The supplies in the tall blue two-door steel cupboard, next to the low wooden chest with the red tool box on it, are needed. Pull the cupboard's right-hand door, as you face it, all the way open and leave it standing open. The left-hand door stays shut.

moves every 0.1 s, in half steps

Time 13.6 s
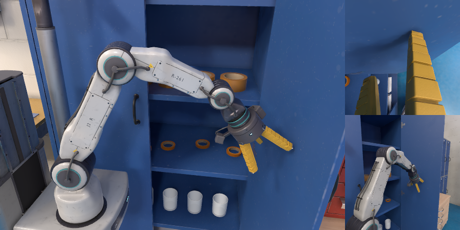C526 R572613415564577502505499400097e470546411

hold
hold
R502500498500500500503
R506500497
R508500499
R510500499
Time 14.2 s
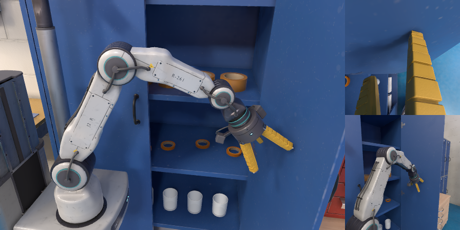C526 R573613415564577502505499400099e470546411

R512500500
R512500500
R512500500
R512500498
R512498498
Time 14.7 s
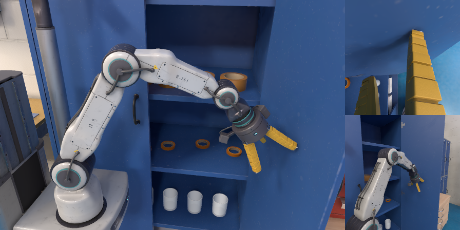C526 R575613415564577502505499400100e473548411

R502500498
hold
hold
hold
hold
hold
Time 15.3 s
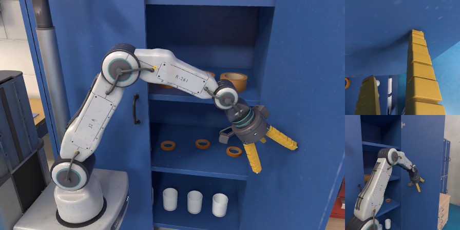C526 R575613415565576502505499400100e472547411

R500500500
R486500498
R467500495
R446500492500502500500
R434498489
